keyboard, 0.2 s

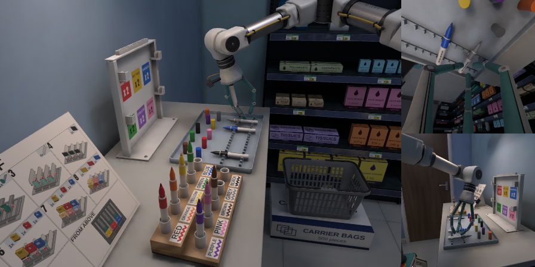R 154 439 993, 35 94 8, 26 -17 95, 25, tips 0 -19 200, 17 9 199, -16 10 200. Base. Camera 487, -1 46 89, 100 3 0

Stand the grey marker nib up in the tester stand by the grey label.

> d1 f12 w1 e1
